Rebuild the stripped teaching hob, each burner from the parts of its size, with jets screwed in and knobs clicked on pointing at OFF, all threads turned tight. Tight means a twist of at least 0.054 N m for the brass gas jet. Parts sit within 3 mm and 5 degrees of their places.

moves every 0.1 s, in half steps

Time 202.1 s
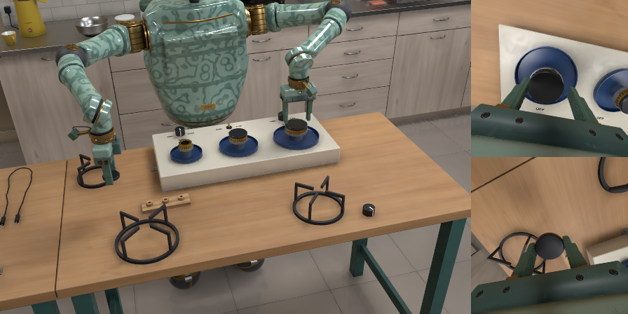C532 R398702548500600501498499600048e368634612 L545703623500600500401500483070e587627678

B503539416
B503538417
B502537420
B502536422
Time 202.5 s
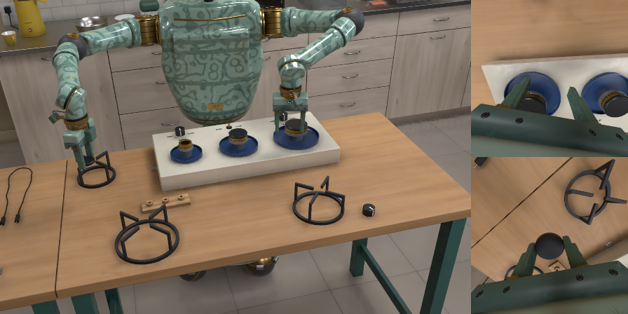C532 R376702570501600500522499597048e363634640 L537703607500600500400500508070e590627650

B502534425
B502533428
B502531433
B502529438
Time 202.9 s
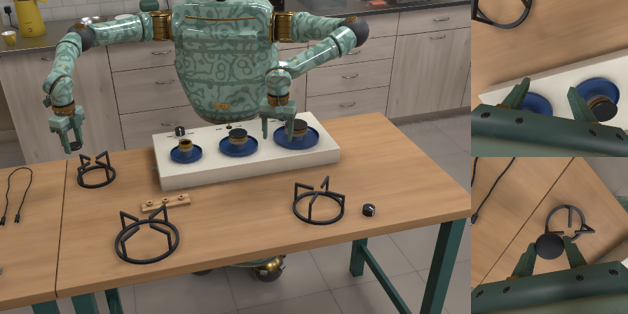C532 R361702593501600500543499590048e363634664 L526703594500600500404500530070e588627625

B501525445
B501522451
B500519458
B500516466
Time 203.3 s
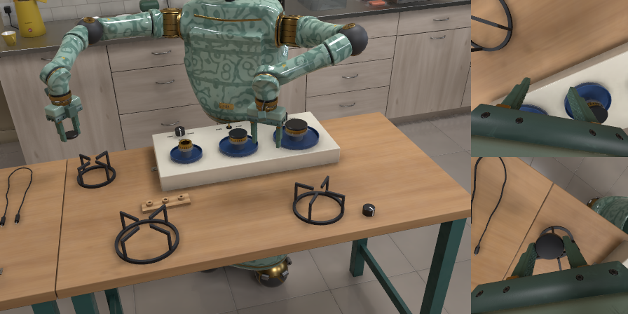C532 R353702611501600500556499583048e367634681 L517703587500600500410500544070e583627608

B500512473
B500508482
B500505490
hold
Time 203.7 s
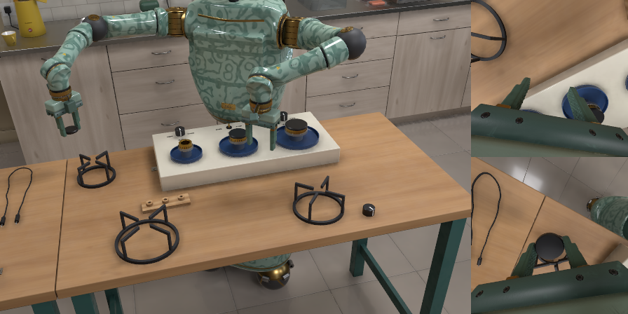C532 R351702619501600500561499579048e369634687 L513703585500600500413500549070e580627602

hold
hold
hold
R526498499 L521498488
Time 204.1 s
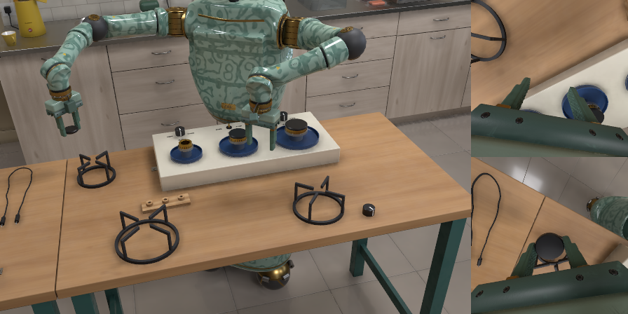C532 R352702619501600500561499579048e369634687 L513703585500600500413500549070e580627602

R554498496 L545500471
R582498493 L567500456
R600498491 L582500446
R608498492 L588498440
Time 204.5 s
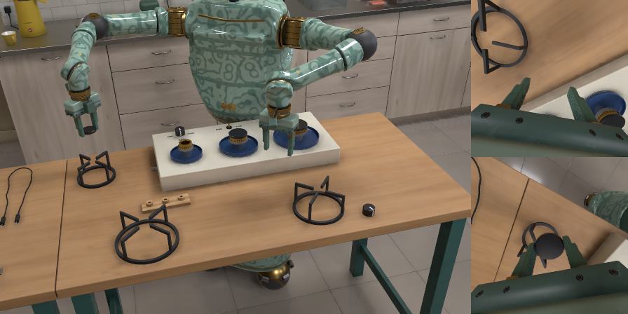C532 R370702616500600500561500579048e369633688 L529703574500600501413500549070e590629606

R612498491500500500500 L592500437500498500460
R612498491 L592506439498498500460
R612498489 L590512440498498498460
R612500489 L586524440500498498486
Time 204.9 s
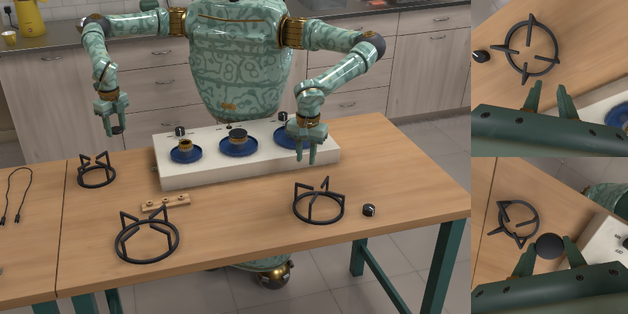C532 R395702614500600500561500579048e372632682 L548705561500600500412500548023e598633611

R612500491 L579536447
R610500490 L554544464498500500500
R612498489 L530546479e498512498
R612500489 L511530491
